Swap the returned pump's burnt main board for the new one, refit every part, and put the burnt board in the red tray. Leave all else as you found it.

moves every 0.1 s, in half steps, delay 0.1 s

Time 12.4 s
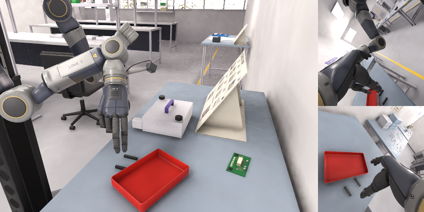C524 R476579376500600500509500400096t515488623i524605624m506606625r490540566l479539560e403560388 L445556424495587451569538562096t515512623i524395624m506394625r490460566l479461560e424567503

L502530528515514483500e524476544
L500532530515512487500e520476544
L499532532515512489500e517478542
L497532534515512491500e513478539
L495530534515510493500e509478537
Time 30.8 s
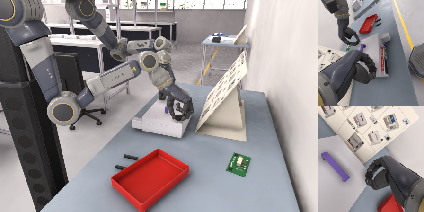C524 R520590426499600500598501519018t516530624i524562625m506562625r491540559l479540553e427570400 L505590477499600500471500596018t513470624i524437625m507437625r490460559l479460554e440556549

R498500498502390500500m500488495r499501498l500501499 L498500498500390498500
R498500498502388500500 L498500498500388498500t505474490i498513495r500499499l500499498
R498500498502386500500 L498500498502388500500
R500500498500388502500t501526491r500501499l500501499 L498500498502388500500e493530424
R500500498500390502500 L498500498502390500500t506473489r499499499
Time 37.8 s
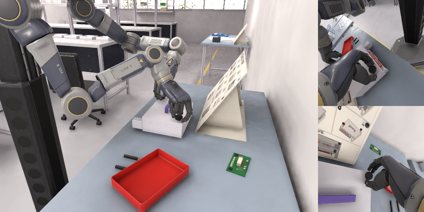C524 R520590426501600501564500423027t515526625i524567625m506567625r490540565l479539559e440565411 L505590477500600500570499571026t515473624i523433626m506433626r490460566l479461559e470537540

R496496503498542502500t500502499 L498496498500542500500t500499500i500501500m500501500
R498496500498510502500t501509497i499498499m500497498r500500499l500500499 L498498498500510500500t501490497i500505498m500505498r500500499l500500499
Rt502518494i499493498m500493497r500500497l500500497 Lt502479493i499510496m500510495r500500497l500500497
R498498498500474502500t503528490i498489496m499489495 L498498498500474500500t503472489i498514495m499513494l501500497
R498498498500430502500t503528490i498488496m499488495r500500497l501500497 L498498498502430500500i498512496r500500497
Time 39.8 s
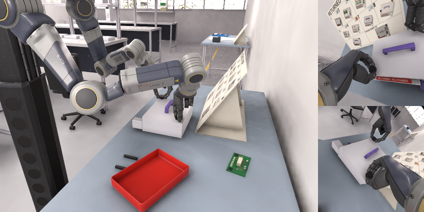C524 R520590426500600499475501597018t515531624i524563625m505563624r490542556l478542551e459550391 L505589477500600499406499465018t514470624i524437625m505437625r490457556l478458551e437568524

R498496500500446502500t500504499i500498499m500498499 L498498500502448500500t501496499i500502499m500502499r500501500
R498496500500498500500t501499500i500501500m500501500 L498498500502500502500t500501500i500499500m500499500
R496498501500552498500t500497500i500502500m500502500 L498500500502552502500t500502500i500497500m500497500
R496498501500590500500t500497500i500503500m500503500 L496500501502590502500t500502500i500496500m500496500e430514542
R496498501500606500500t500497500i500503500m500503500 L494500501500606502500t500503499i500496500m500496500
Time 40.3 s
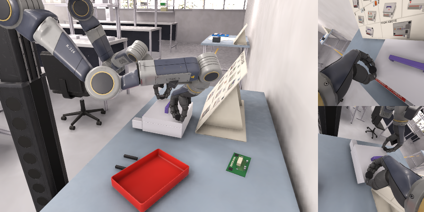C524 R520590426500600500468501595023t515528624i524566625m506566625r490542556l478542551e456553390 L505589477500600500409500458023t514473624i524436625m505435625r490458556l478458551e434569526

R498498500500610500500 L496500501500612500500e439502545
R498500500500610500500t500498500i500501500r500499502l500499501 L498500500500612500500t500502500m500498500r500502502l500501501
R498500502500610500500t500498500r500497503l501497503 L498500500500612500500i500499500r500501506l501502505
R498498502500610500500i499501500m501501500r500499506l501497504 L498502500498614500500i500499500m501499500r500501505l500502504
R498498502500610500500r500499504l500499504 L498502502498612500500l501502504
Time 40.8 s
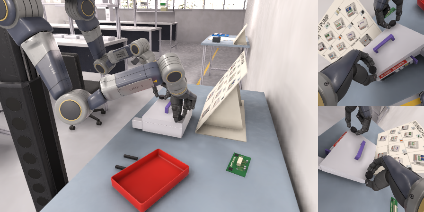C524 R520590426500600500565501576028t515525624i524568625m506568625r490540559l478540553e433568395 L504589477500600501418500557030t514476624i524432625m505431625r490460560l478460554e431563543

R498500502500608500500r500500504l500500503 L498500502498610502500t501500500r500500502l500501504
R498500502500606498500l500500502 L498498500500608502500r500500502
R498500500498606498500r500500502 L500496500498606500500r500500502l500499503
R498500500498606500500r500500502l500500502 L500496498498608500500r500500502l501500502
R498498502498608502500r500500502 L500496498498610500500r500500502e600440469
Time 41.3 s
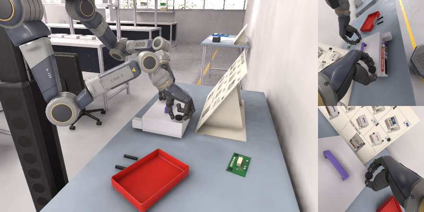C524 R520589426500600501599500485030t515524624i523569625m507569625r490540564l478539557e428570403 L504590477500600501504499600030t515476624i524431625m506431625r490460563l478461559e453547550

R498498502498610502500t500503500i500497500m500497500r500500502l501500503 L500496498498610500500t500497500i499503500m500504500r500500503
R498500500498612500500t500504500m500496500 L500498498500610500500t500496500m500505500r500500502
R498500500498604500500i500497500e575460546 L497498496500604500500i500503500e579448431
R496496501498566500500t500499500i500496500m500496500 L497496496500566500500t500496500i500503500m500505500
R496496501498524502500m500496500 Lt500501500i500503500
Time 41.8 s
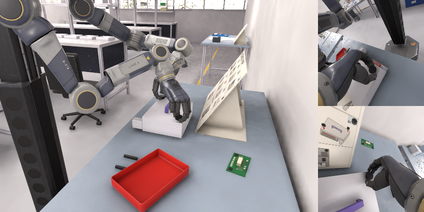C524 R520590426501600501543500410025t515526624i523566625m506565625r490540566l479539560e443563413 L505589477500600500586500552023t515473624i524434625m506435625r490460566l479461560e473534537

Ri500496500 Li500504500m500501500
R496498501500492502500t500506499i500499500m500499500l500500499 L496498501500492500500t500494499i500501500m500502499
R498498500500454500500t501514497i499496499m499495498r500501498l500500497 L498500502500454500500t501483495i499506498m499507496r500500497l500500498
R498500500500412500500t501518496i499494498m499494497r500500497 L498500502502412500500t503473491i498510496m499512494
R496500501500392500500t502519494i499493497m499492496 L496500501500392500500t503474491i498512496m499513494l501500497e421548562
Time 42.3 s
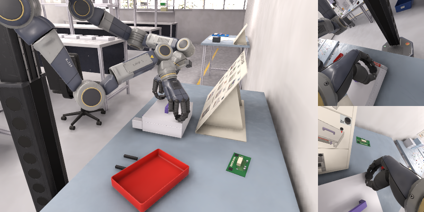C524 R520589426500600500559500420020t515528624i523563625m506563625r490540565l479539558e438566408 L505589477500600500574500567019t514471624i524436625m506437625r490460565l479461559e467539543

R496498499500388500500t501520493i499491497m500491496r500500497l501500498 L496500499500388500500t504475491i498513496m500514494r500500497l501499497
R498498498500390500500t501522492i499490496m500490495r500500497l501501498 L496500499500390500500r500500497
R500498498500392498500t500523492i498487496m500488495l501501498 L496500499500392500500t505475491l500500497e409550526
R498498498502392498500r500500497l500500498 L496500501500392500500r500500497l500500498
R498498498502392498500i498488496l500500498 L496500499500394500500
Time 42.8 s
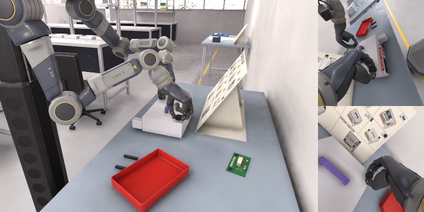C524 R520589426499600500600501508018t517530624i524563625m506563624r491540561l479540555e427570400 L505589477500600501481499598018t514470624i524437625m507437625r490460561l479461555e443552552

R500498498500390500500r500500497l500500498 L496502499500392500500r500499497l500499498
R500498498500390500500 L496500499500390500500
R500498498502388500500t500523491r499501498l500501498 L497500496502388500500
R500498498502386500500 L497500496502388500500i498513495r499499499l500499499
R498498498502388500500 L498500498502390498500e504532420
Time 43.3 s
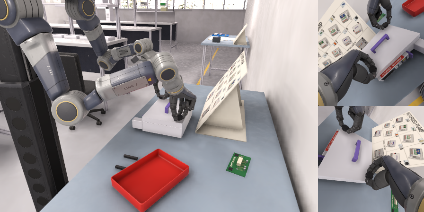C524 R520589426500600499544501590018t516530624i523563625m506562624r490540557l479541552e443563391 L505589477499600500406499535018t515470624i524437625m507438625r491459557l479460552e428567535

R498498498502392502500t499524491r500502499l500501499 L498500498502392500500
R500498500500392502500 L498500498502392500500i498512496m499513495r500499499l500499499e573494451
R500498500500394500500 L498500498502392500500
R498498500502422500500 L498498498502420498500
R498498500500464502500 L498498498502464498500
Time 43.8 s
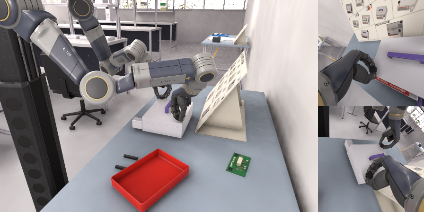C524 R520589426500600500450500586018t516530623i524563625m506563625r490542556l478542551e464545392 L505589477500600500419500441018t515470624i524437625m506438625r490458556l478458551e442567521

hold
hold
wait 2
L500500500
R498498502
hold
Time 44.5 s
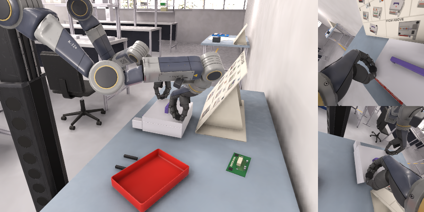C524 R520589426500600500443500582018t515530623i524563625m506563625r490542556l478542551e465543392 L505589477500600500424500434018t515470624i524437625m506438625r490458556l478458551e443566520

hold
R498498502500502498500t499517495i499492498m500492497 L500500500500502500500t503481494i498509497m500509496
R498498502500512498500t500505499i500498499m500497499 L500500500500512500500t501494499i499503499m500503499
R498498502500548500500t500499500i500501500m500501500 L498500502500548500500t500501500i500499500m500499500e467508530
R498500502500584500500t500498500i500502500m500502500 L498500500500584500500t500502500i500498500m500498500
R498500500500604500500t500497500i500504500m500504500 L498500500500604500500t500503499i501496500m500496500e420514544
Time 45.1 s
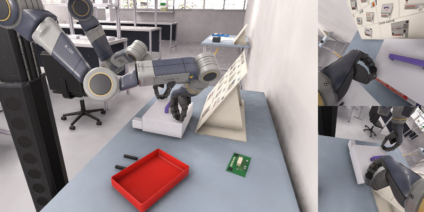C524 R520589426500600499473501596022t515527624i524564625m506564625r490542556l478542551e457551390 L505589477500600500407500463022t515473624i524436625m506437625r490458556l478458551e436568526

R496498501500610500500 L498500500498610500500t500503500i500496500m500496500
R496498501500612500500 L498498500498612500500i500498500e466486561
R498500500500612500500m500502500r500500501l500500501 L498498500500612498500i500499500m500497500r500501502l500501502
R500500500500612500500t500499500r500500503l500499503 L498500502500612500500i500499500r500501504l501502503
R498500500500610498500i500501500r500499503 L498500502498612502500m500498500l501502506
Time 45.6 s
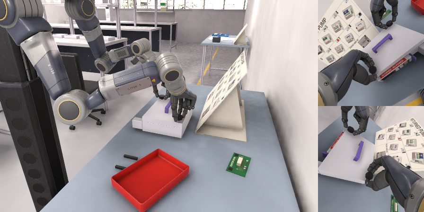C524 R520589426499600500570501571028t515525624i524567625m506568625r490542557l478542552e434567395 L504590477500600501422499562029t515476624i524432625m506432625r490459558l478459553e431563543

R498500500500608498500m500501500r500497504l501498505 L498498502498610500500r500501506l500501503
R498500500500606500500r500499505l500499503 L498498500498606500500
R498500500498606500500i500501500r500499505l500500503 L498496500498606500500r500501505l500500502
R498500500498606500500l500500502 L500496498498606500500r500500502
R498500500498608500500r500500502 L500496498498608502500r500500502
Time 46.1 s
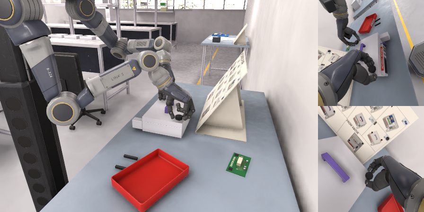C524 R520589426500600501598500479029t515525624i524569625m506569625r490540564l478540557e428570402 L505590478501600501510499599030t515476624i524431625m506431625r490460565l478460557e452547551

R498500500498610500500t500501500i500499500m500498500r500500502l501499503 L500496498500612502500t500498500i500501500m500502500l501501502e599442452
R498500500498612500500t500504500i500497500m500496500 L499498496500612500500t500495500i500504500m500505500
R498498500498610502500 L499498496498608500500
R496498501498574502500i500497500m500496500 L498496498498574500500t500496500i500504500m500505500e552464450
R496498501498530502500t500498500i500497500m500496500 L498496498500530500500t500496500i500504500m500501500
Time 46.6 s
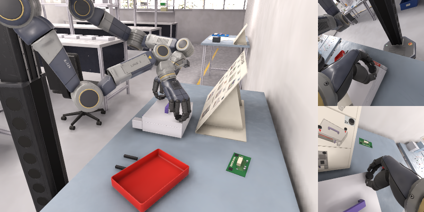C524 R520589426501600501542500409024t515527624i524566625m506565625r490540566l479539560e443563413 L505589477500600499586501551022t515472624i524435625m506435625r490460566l479461559e473534537

L496498501t500498499i499500500m500501499
R496496501498498500500i500497501m500501500 L496498501502496500500t501488496i499505498m500506497r500500498l500499499
R498498500500462500500t500503500i499501500m500498499 L496500501500462500500t502477492i498510497m500511495r500500497l500500497
R498500500500418502500t501514497i499496499m500493497r500500498l500500498 L496500501500418500500t503473490i498513496m499513495
R496500501500394500500t502524493i498491496m500487495r500500497l500500497e438532446 L496498501500394498500r500500497l501500497e424546566
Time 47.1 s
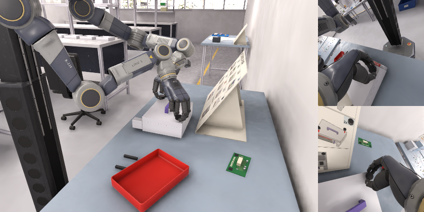C524 R520589426499600500564501423021t515527624i523564625m506564625r490540566l479539560e439566409 L505589477500600500570500572019t514469624i524436625m506436625r490460564l479461557e468538542

R496498501500388500500t502527490i498488496m500486494l501500497 L496500501500388498500m499513495r500500497l501499498
R496498499500390500500r500500497l501500497 L498500498500390500500l501499498
R498498498500392498500t501525491m499485494r500500497 L498500498500392500500r500500497l500500498e412548529
R498498500502394498500i499488496l500500498 L498500500500392500500
R500498500502394500500r500500497l500500498 L498500500500394500500r500499497l500500498
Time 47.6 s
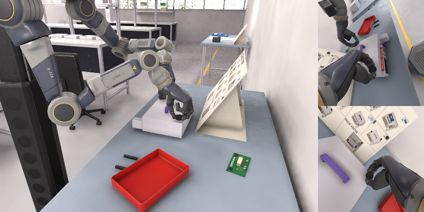C524 R520589426500600500599500515018t517530624i523563625m506563625r490540561l479539555e427571399 L505589477500600500475500597018t514469624i523436625m506436625r490460560l479461554e444551553

R500498498500392500500 L498502498502394500500
R500498498500390500500t500525491m500486494r500500497l500501498 L500500498500390500500
R500498500502388500500 L500500500500388500500r499499498l500499499
R500498500502388500500 L500500500502388500500
R500498500500390500500t499526490i498490497r499501499l500501498 L500500500502390500500
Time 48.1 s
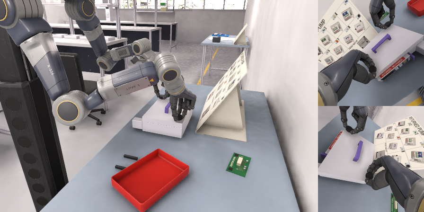C524 R520589426500600500538500592018t517529624i524561624m506562625r491540558l479540553e442563391 L504589477500600500404500529018t515470624i523436625m506437625r490459557l479460552e428566537

R500498500500392502500 L500500500502392500500e533516431
R500498500500392502500 L500500502502392500500t504474490r500498499l500499499
R500498502500392500500r500501499l500501499 L500500502502392500500e587484451
R500498502500414500500t499514496i499494498m500492497 L500500502502414500500t502485496i499507498m500507498r500499500
Rt500501500i500499500m500499500r500500501l500500501 Lt500499500i500501500m500501500r500501500l500501501
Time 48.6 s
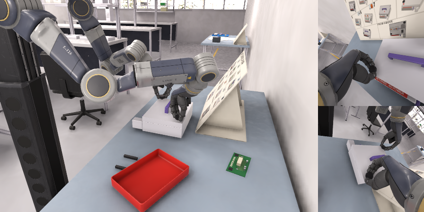C524 R520589426500600501448500585018t517530624i524562625m506563625r490541557l478542551e464545391 L505589477501600499421500439018t515470624i523437625m506437625r490457556l478458551e442567522

R498498502498512500500t500498500i500501500m500501500r500499501l500499501 L498500502500512502500t500501500i500498500m500498500
R496498503498562500500t499497500i500502500m500502500 L498500502500562502500t500502500i500497500m500497500r500501500
R496500501498594500500t499497500i500503500m500503500 L496500501502594502500t500502499i500496500m500495500e429514545
R496500501500608502500t500497500i500503500m500504500 L496500501502608500500e429508549
R496498501500610500500t500498500 L498500500500612500500t499501499i500499500m500498500
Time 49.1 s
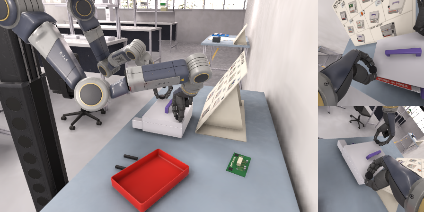C524 R520589426500600500502500600026t517525624i525566625m506566626r490540558l478541552e450557389 L505589477500600500400500491026t515474624i523433625m506433625r490458556l478460552e430569529

R498498500500610500500t499499500i499502500m500503500r500500503l501500502 L498500500500614500500t500502500m500499500r500501502l501500502e484478572
R498498500500612500500i499502500l500500503 L498500500500614500500i500499500l501500503
R498500502500612500500t498500500r500499504l500499503 L496502503500614500500t500501501r500501506l501501503
R498500502500610500500r500501504l501497504 L498500502498612500500m501499500r500501504l501501505
R498500500498608500500i500501500r500500504l501498503 L498498502498608502500
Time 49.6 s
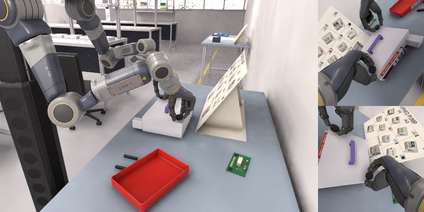C524 R520589426500600501588500548030t516524624i524569625m506569626r490540562l478540556e430569397 L504590477500600501442499582029t515476624i523431625m506431625r490460561l479460555e436557550

R498500500498606500500r500501503l501499503 L500496500498608502500i500499500r500500502l500500504
R498500500498604500500r500500502 L500496498498608500500r500500502l500500502
R498500500498606500500r500500502 L499496496498608500500r500500502
R500500500498610500500l500501501 L499496496498610502500r500500502
R500498500498612500500t500504500i500496500m500494499 L500496498498612500500t500495500i500504500m500504500r500500502e596442447
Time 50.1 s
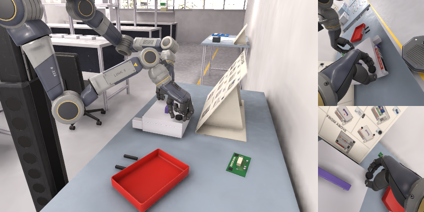C524 R520589426500600501588500452030t515524624i524569625m506569626r490540566l479539559e432569404 L505589477500600501539499592030t515476624i523431625m507431625r490460564l479461559e460542548

R498498500498612500500 L500498498498612500500
R496498503498598502500t500504500i500496500 L498498498500596500500t500495500m500504500
R496496501498556502500t500499500i500496500m500496500 L498496498500554500500t500495500i500504500m500499500
Rt500501500i500499500m500499500 L498498498500518500500t500501500i500504500
Rt501512497i499495499m500495498r500500498l500500499 L496498499t500498499i500501500m500501500
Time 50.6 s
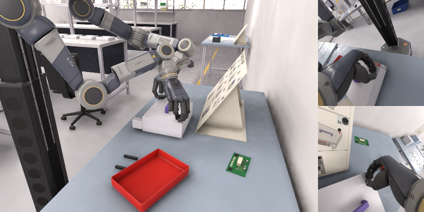C524 R520589426500600500539500408023t515526624i524564625m506564626r490540566l479539559e444562413 L505589477500600500588501548022t515471625i524435626m507433625r490460566l479461559e474534536

R496498503500486500500t502523493i499491497m500490496r500500497l500500497 L496498499502486500500t501488496i499505498m499507498r500499499l500500499
R498500500500444500500t503527490i498488495m499487494l501500497 L498500500502444500500t502479494i499507498m499510497r500500497l501500497e466518540
R498500500500406500500t502525491i498487495r500500497 L498500500500406498500t501486496i499504499m500506498
R498498500500390500500t503526491i498487496m499487495r500500497l501501498 L496498501500390498500t502484495i499506498m500507497r500500497
R498498500500390500500m500487495l500500498e443524453 L496500499500388500500t502482494i499508497m500508497r500500497l501500498e412550554
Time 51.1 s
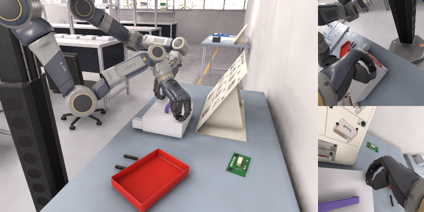C524 R520589426499600500584501445018t516530624i523563625m505563625r490540562l479540556e434568405 L505589477500600500546499589019t515469624i523436625m506435625r490460563l479461556e461541547

R498500500500392500500t502525491r500500497l500500498 L498500498500392500500t503479493i499509497m499510496l500500498
R498500500500392500500r500500497l500500498 L498500498500394500500t503476492i499510497m499511496r500500497l500500498
R498500500500392498500 L498500500500394500500t504474490i498512496m500513495r500500497l500500498
R498500500502394498500m500487494r500501497l500501498 L498500498500394500500m500512495l500499498
R498500500502392500500 L498500498500392500500r500499498l500499498
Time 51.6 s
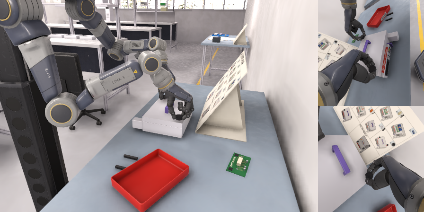C524 R520589426500600500591500541018t516530624i524563625m505563625r490540558l479540553e429570397 L504589477500600500449499586018t515469624i524436625m506436625r490460559l479460553e438554552

R498500500500388500500 L500500498500390498500
R498500500500388500500t501526490r499501499l500501499 L500500498500388500500
R498500502502388500500 L500498500502388500500r499499499l500499499
R498500502502390500500 L500500500502390500500e517526422
R498500502502392500500r500502499 L500500502502392500500
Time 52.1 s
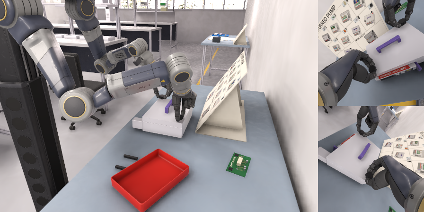C524 R520589426500600500510500599018t516530624i524563625m505562625r490541557l478542551e449558389 L504589477500600499400500500018t515469624i524436625m506436624r490459557l478459552e429568532

R498500502500394500500 L500502502502392500500r500499499l500499499e576492446
R498500502500398500500 L500500502502396500500
R498498500500430500500 L500498502502428500500
R498498500500472500500
Rt500524491i498488496m500488495 L498498502502494502500
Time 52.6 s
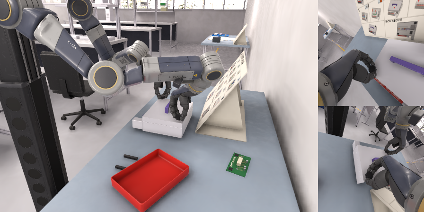C524 R520589426500600500442500582018t516530624i524563625m505563625r490543556l478542551e465543391 L505589477501600499424500435018t516469624i524436625m506436624r490458556l478458551e443566521

Rt499517494i498491497m500491496
hold
Rt500515496i499492498m500492497 Lt502478492i498510497m500510496r500499500
Rt500507498i500497499m500497499 Lt500490498i499504499m500504499
Rt501500500i500501500m500501500 Lt500501500i500499500m500499500r500501500
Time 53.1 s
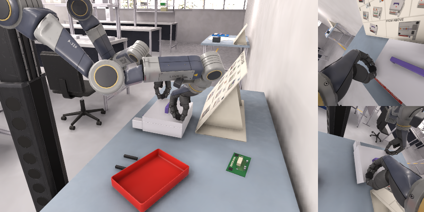C524 R520589426500600500443500582019t514529624i524563625m506563625r490543556l478542551e465543391 L505589477500600500425500434018t516469624i524436625m506436625r490457556l478458551e444566521

Rt501499500i500502500m500502500 Lt500502500i500498500m500498500r500501500
Rt501498500i500503500m500503500 Lt500502500i500497500m500497500
Rt500497500i500504500m500504500 Lt500503500i500496500m500496500
Rt500492500i500508500m500508500r500499504l500499501 Lt500508499i500493500m500494500r500500503l500502503
Rt500494500i500506500l501498505 Lt500508499i500495500r500501503
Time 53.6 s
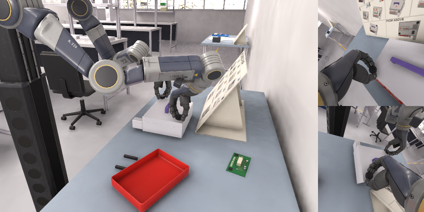C524 R520589426500600500443500582029t515525624i524568625m506568625r490543556l478541551e465543391 L505589477500600500425500434029t515475624i524431625m506431625r490458557l478458551e444566521

Ri500504500m501504500r500498507l500499504 Lt500505500r500501507l501502506
Rl500499503 Lm500498500l500500504
R496498501r500500503l500500502 L498498500l501500503
R496484501r500500502 L498484500r500500502l500500502
R496468499r500500502l501500502 L498468500t500497500i500501501m500502501r500500503l501501503
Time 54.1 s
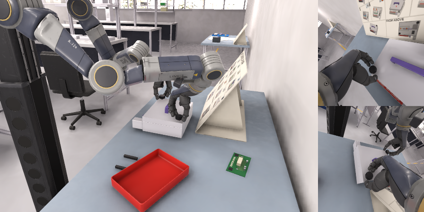C524 R520588426500600500443500582037t515521624i524572625m506573625r490541563l478540556e465543391 L505588477500600500425500434037t515480624i524428625m506427625r490459564l478460557e445566521

R485466474500512500500 L499462494500508500500t500495500i500503501m500504501
R468478443500528500500r500500502l500500502 L501464484500520500500t500495500i500504500
R456486424500536500500r500499501 L504476475500528500500t500498500i500502500m500501500e522488508
R454486421500538500500e438538444 L507490470500534500500t500490498i499505499m500505498r500500499l500500499
R456484422500538500500l501500501e437524432 L507498470500536500500t500499500i500501500m500502499r500501500l500500501
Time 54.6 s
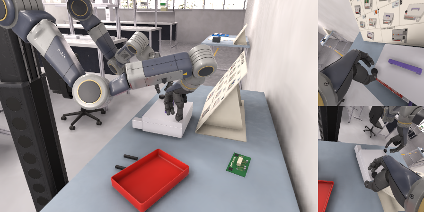C524 R512582412501600500464500593037t515521624i524572625m506573625r490540566l478540559e453552381 L506581472500600500413500450028t515474624i524432625m506431625r490460566l479461559e450563522

R456484424500538502500e437514430 L507500470500536500500t501489497i499506498m500507498r500500498l500500499
R456486424500538502500e436510434 L507500472500536500500t500500501i500501500m501500500r500500501l500500501
R457486426500536500500e433504439 L509498472498536498500t501490498i500505499m500504499r500499498l500500498
R455486427500536500500l500499500e431500441 L507498470498536498500t499506501i501498501m500497501r500500501l500500501
R457484426500540502500e430496445 L507498470500534500500t499506501
